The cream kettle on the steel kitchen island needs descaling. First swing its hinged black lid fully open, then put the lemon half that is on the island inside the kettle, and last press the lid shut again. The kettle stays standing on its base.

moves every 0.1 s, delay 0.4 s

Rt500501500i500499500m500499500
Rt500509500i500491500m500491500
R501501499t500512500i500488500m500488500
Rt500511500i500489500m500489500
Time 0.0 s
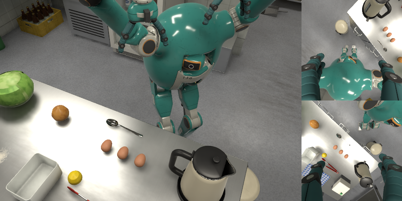C548 R496615416500600500594500534126t500425646i512574647m488574647e450593461 L567603438500600500406500466126t500575645i512426647m488426647e621581474

Rt500508499i500490499m500490499
Rt500506500i500489500m500489500
Rt500506500i500489500m500489500
Rt500506500i500488500m500488500
Rt500507500i500489500m500489500
Rt500508500i500489500m500489500
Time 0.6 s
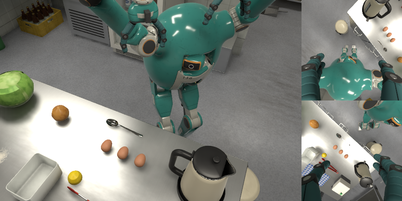C548 R496615415500600500594500534098t500441646i512556647m488556647e450593460 L567603438500600500406500466126t500575645i512426647m488426647e621581474

Rt500508500i500488500m500488500
Rt500509500i500489500m500489500
Rt500509500i500495500m500495500
R499500499t500509500i500496500m500496500
R497499497500500499500t500511500
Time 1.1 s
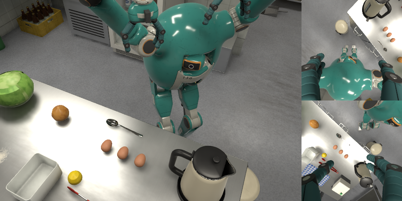C548 R496615415500600500594500534071t500451646i512539647m488539647e450593460 L567603438500600500406500466126t500575645i512426647m488426647e621581474

R493499494499501497500t500504499i500494499m500494499
R487499492498501495500t500501500i500499500m500499500
R482499488498501493500t500505499i500497499m500497499e485512499
R479500485497501491500t500503500i500502500m500502500e484514499
R476502482497501490500t500503500e481519496
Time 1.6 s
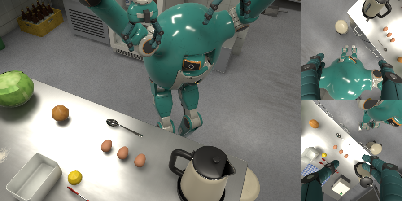C548 R495615414501600500594499533051t500464646i512532647m488532647e449594460 L567603438500600500406500466126t500575645i512426647m488426647e621581474

R473505478497500489500e479523492
R471508474497500488500e480525490
R472513471497500488500e481529486
R474518468498499488500e483532481
R478523464498497488500e487534477
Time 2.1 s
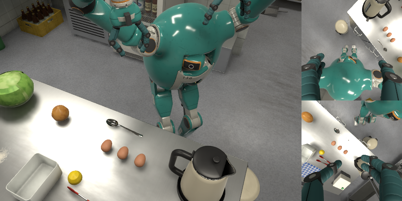C548 R483616405520598495593483533047t500467645i512531646m488531646e439604458 L567603438500600500406500466126t500575645i512426647m488426647e621581474

R485528461498496489500e492534473
R493532459499495490500e497534469
R503534457499494492500e503533466
R513536456499492494500e510529463
R524534457499490496500e518524461
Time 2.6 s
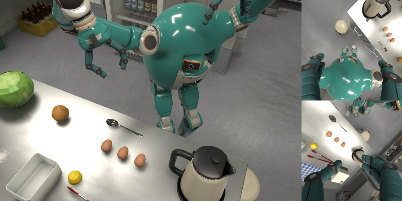C548 R472625389541591492586465537047t500468645i512531646m488531646e431622446 L567603438500600500406500466126t500575645i512426647m488426647e621582474

R535532458498489499500e525520460
R544529461497488501500e532514458
R549523466496487503500e535507462
R555519470496486505500e541501466
R560515475496486507500e545495470
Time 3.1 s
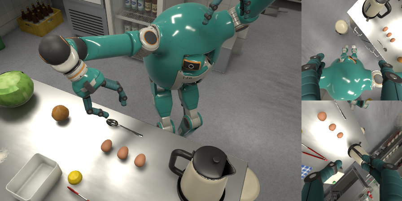C548 R480644365552585499574455550047t500468645i512531646m488531646e439637424 L567603438500600500406500466126t500575645i512426647m488426647e621581474

R562511481495487508500e546492474
R561510487495489510500e547491478
R557506492495490510500e546488483
R554502495494490511500e546485488
R547499497493491511500e542484493
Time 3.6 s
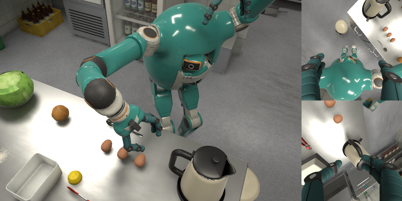C548 R513655347542591507560467573047t500468645i512531646m488531646e463637405 L567603438500600501406500466126t500575645i512426647m488426647e621581474

R542495499493492510500e539482497
R536494500493494509500e535485499
R530495500493495509500e529488502
R524493500493495507500e524488502
R519494501494496506500e518491503
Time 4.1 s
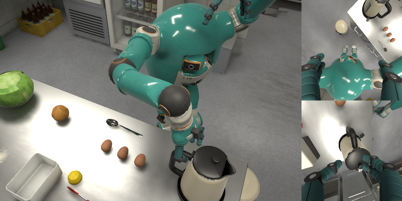C548 R540655345521598502550488586047t500468645i512532646m488532646e487628400 L567603438500600500406500466126t500575645i512426647m488426647e621581474

R513494502496497504500e514491502
R508497501498498503500
hold
hold
hold
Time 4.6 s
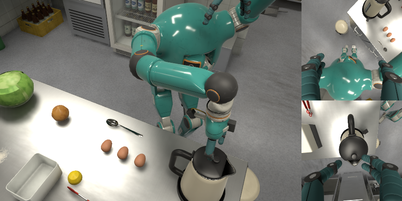C548 R552652345508599492544504590047t500468645i512532646m488532646e500622401 L567603438500600500406500466126t500575645i512426647m488426647e621581474

R500501500t500501500i500499500m500499500
R502508500t500505500i500495500m500495500
R503516499501500500500
R503523498503500501500t500505500i500495500m500495500
R503526498503500501500t500505500i500495500m500495500
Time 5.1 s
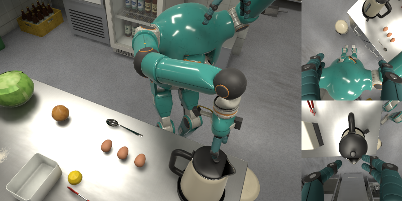C548 R553652345507599491543505590046t500468645i512531646m488531646e501622401 L567603438500600500406500466126t500575645i512426647m488426647e621581474

R503525499502500501500i500498500m500498500
R502521500t500514496i500490498m500490498
R501515500t500504499i500497500m500497500
R500511499501500500500t500512496i500490497m500490497
R500505499t500494502i500503501m500503501
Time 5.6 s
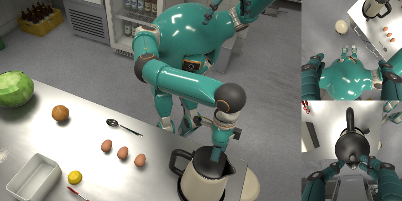C548 R555664344506600495543502590033t500475645i512525646m488525646e501628399 L567603438500600500406500466126t500575645i512426647m488426647e621581474

Rt500493502
Rt500490503m500506502
Rt500496501m500503501
Rt500504500i500496500m500496500
hold
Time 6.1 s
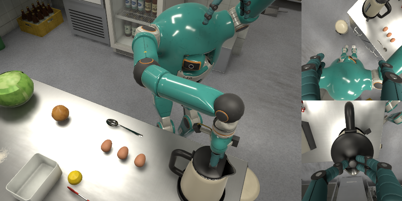C548 R555669344506600496543501590024t500479645i512520646m488521646e501630398 L567603438500600500406500466126t500575645i512426647m488426647e621581474

Rt500505500m500495500
Rt500505500i500496500m500495500
Rt500505500i500496500m500495500
Rt500505500i500496500m500499500
Rt500499500i500496500
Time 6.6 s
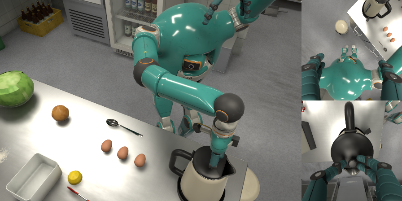C548 R555669344506600496543501590021t500481645i512518646m488519647e501630398 L567603438500600500406500466126t500575645i512426647m488426647e621581474

Ri500498500
Rt500504498m500495498
R500501500t500509497i500496498m500493498
hold
Rt500507498
hold
Ri500496499
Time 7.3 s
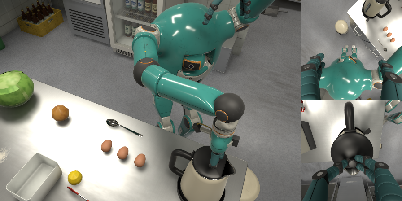C548 R555669344506600496543501590015t500484645i512515646m488517647e501630398 L567603438500600500406500466126t500575645i512426647m488426647e621581474

hold
R500499500m500493498
R498495501499500498500t500507498
R496490502498500495500
R492484504497500493500
R488480506496500491500t500508497
R485480507496500490500
R482482508496500490500t500508497i500496499m500492498
R480485509496500490500t500509497
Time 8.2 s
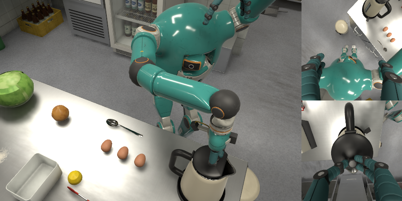C548 R553664345514599492543501590014t500484646i512513646m488517647e494629398 L567603438500600500406500466126t500575645i512426647m488426647e621581474

R478488510496500490500i500497499m500491497
R477492510496500491500t500504499i500499500m500493498
R477495509496500492500t500501500m500495499
R481499507497500493500
R484501506498500494500
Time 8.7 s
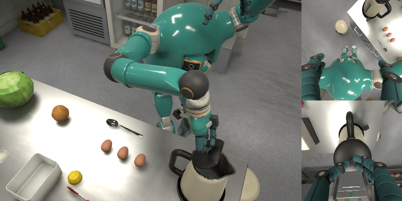C548 R544656349531594485543500590004t500491643i512510645m488514646e472629403 L567603438500600500406500466126t500575645i512426647m488426647e621581474

R488502504499500496500t500501500i500499500
R491503502
R495503501t500502500
Rm500495499
hold
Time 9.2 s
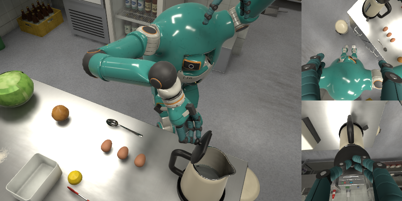C548 R535655354542588480543500591003t500491644i512510645m488513646e457631411 L567603438500600500406500466126t500575645i512426647m488426647e621581474

hold
R499503499
R497503500
hold
hold
hold
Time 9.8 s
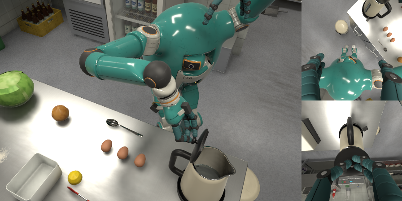C548 R534655355543588480542499591003t500491644i512509645m488513647e455631412 L567603438500600500406500466126t500575645i512426647m488426647e621581474

R498503499
R496503500
hold
Rt500502499i500498499m500495498
Ri500498500
hold
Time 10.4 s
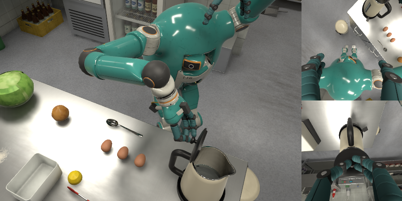C548 R532655355543588481542499591002t500492644i512509645m488513647e454631412 L567603438500600500406500466126t500575645i512426647m488426647e621581474

Rm500495499
R500500500500500500500
hold
R500501499
Rm500496499
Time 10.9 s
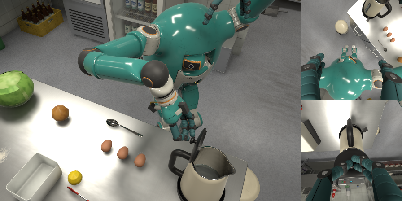C548 R532655355543588481542499591000t500494643i512507645m488512646e454631412 L567603438500600500406500466126t500575645i512426647m488426647e621581474

hold
hold
R497498500t500495502i500505501m500502500
R492493501t500478504i500520503m500517502
R484490502501501501500t500465503i500530502m500527501
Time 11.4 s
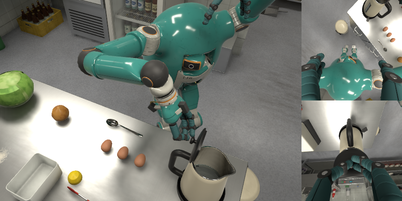C548 R532655355543588481542499591000t500494643i512507645m488510646e454631413 L567603438500600500406500466126t500575645i512426647m488426647e621581474

R476490503502502502500t500466500i500530500m500530500
R468494502504504503500i500522499m500522499
R461501501505505504500m500512499
R455508499506507505500
R452513497507508506500t500499500
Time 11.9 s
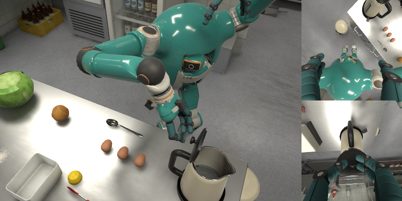C548 R525651356541589481544499590052t500464647i512533648m488533648e451630415 L567603438500600500406500466126t500575645i512426647m488426647e621581474

R452517497507507506500
R453520497506507506500
R454521498506508506500
R455521499506508506500
R455523499506507506500
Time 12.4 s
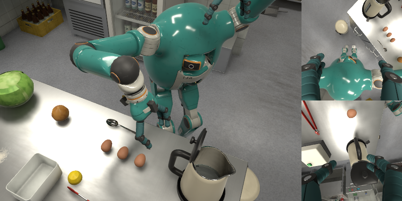C548 R503655356532594487554494584074t500454645i512544647m488545647e444630421 L567603438500600500406500466126t500575645i512426647m488426647e621581474

R456525499506507505500
R457527499505508505500
R458529499505508506500
R459531499505507506500
R461532499504507506500
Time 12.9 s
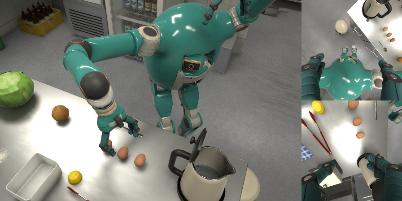C548 R478667355521598494566490575074t500454645i512544647m488545647e438632426 L567603438500600500406500466126t500575645i512426647m488426647e621581474

R463533499504508506500
R464533500504507506500
R466532500504506505500
R469531499503506505500
R473528499502506505500e502505496
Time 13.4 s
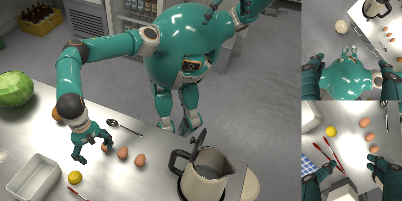C548 R453686355510600502578491562074t500454645i512545647m488545647e436635428 L567603438500600500406500466126t500575645i512426647m488426647e621581474

R476524500502505504500e502505496
R480520500502504503500e503506495
R483519500502504503500
R486515500501503503500
R489511500500502502500
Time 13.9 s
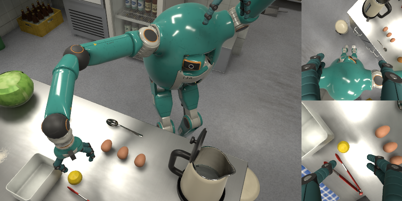C548 R436702355502600507585495552074t500454645i512545647m488545647e437639426 L567603438500600500406500466126t500575645i512426647m488426647e621581474

R493506500500501501500
hold
hold
R502508500500501501500t500502500i500499500m500499500
R503517501
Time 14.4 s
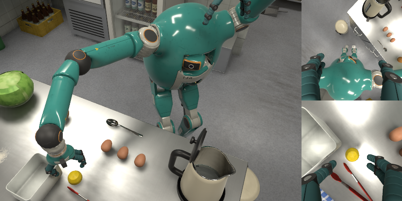C548 R429710355499600509588497548074t500454645i512545647m488545647e438642424 L567603438500600500406500466126t500575645i512426647m488426647e621581474

R504524501t500506500i500496500m500496500
R503526501t500501500i500499500m500499500
R503524501t500505500i500496500m500497500
R502520500t500501500i500500499m500500499
R501515500t500504500i500497500m500497500
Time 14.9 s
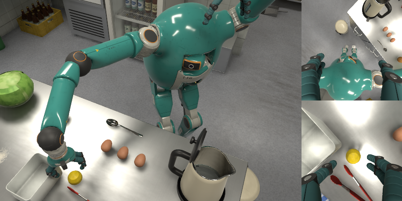C548 R430715356498600510588498547072t500455645i512544647m488544647e438644424 L567603438500600500406500466126t500575645i512426647m488426647e621581474

R500511500t500499500i500499500m500499500
R500506500500501500500i500500501
Ri500501500
hold
hold
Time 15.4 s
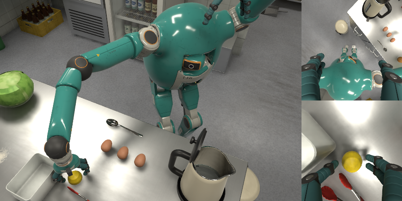C548 R431726356498600510588497547064t500460645i512541646m488541646e438647422 L567603438500600500406500466126t500575645i512426647m488426647e621581474

Rt500509500i500492500m500492500
Rt500512500i500488500m500488500
Rt500512500i500488500m500488500
Rt500512500i500488500m500488500
Rt500503499i500498499m500497499
Rt500509498i500495499m500493499
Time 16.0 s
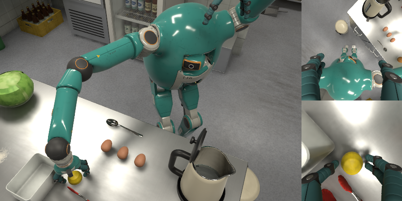C548 R431727356498600510588497547051t500466646i512533647m488534647e438648422 L567603438500600500406500466126t500575645i512426647m488426647e621581474

Rt500514496i500491497m500489497
Rt500515497i500490498m500488498
hold
hold
R502492501500499500500
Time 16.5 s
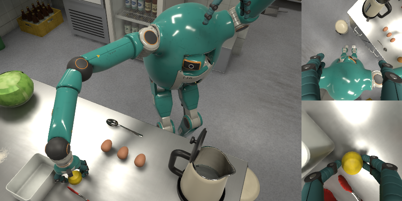C548 R431727356498600510588497547047t500468646i512531647m488533647e438648422 L567603438500600500406500466126t500575645i512426647m488426647e621581474

R505484503
R513477507500497499500
R521474510501496499500
R530472514502494499500
R536473518502493499500
R540474520502492499500
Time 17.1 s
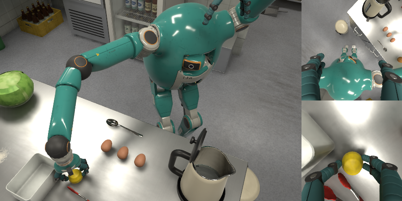C548 R434721357498600510587497549046t500469646i512531647m488533647e437644425 L567603438500600501406500466126t500575645i512426647m488426647e621581474

R542475521502491499500
R544476521502491499500
R544478521502492499500
R544479522502492498500
R545479522503491498500
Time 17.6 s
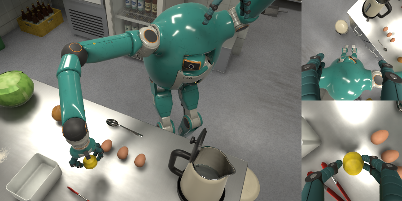C548 R454706367497599512580495560046t500469646i512531647m488533647e433636431 L567603438500600501406500466126t500575645i512426647m488426647e621581474

R545480521503491498500
R546481519502491498500
R547480518501491499500e513496485
R547479517502491499500e516498481
R548478514501491499500e519500478
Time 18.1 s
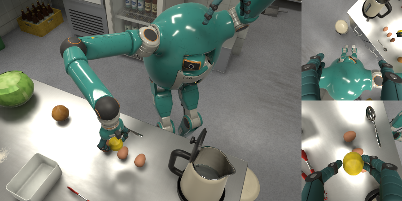C548 R476695378497599514569492571046t500469646i512531647m488533647e434634431 L567603438500600501406500466126t500575645i512426647m488426647e621581474

R548480512501491499500e524500475
R549479510500490499500
R549480507500491500500
R550479503500491500500
R550480500499491500500
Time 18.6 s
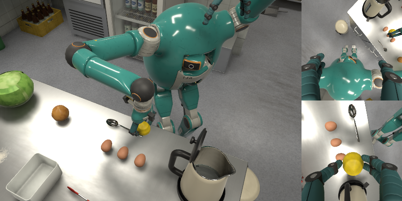C548 R501683387496599515556490582046t500469646i512531647m488533647e444633420 L567603438500600500406500466126t500575645i512426647m488426647e621581474

R550480496498491500500e545484480
R549480493497491500500e546474487
R549480489497491501500e550472491 Le501499501
R547482484497491502500e552473496
R544484476496490503500e555472501
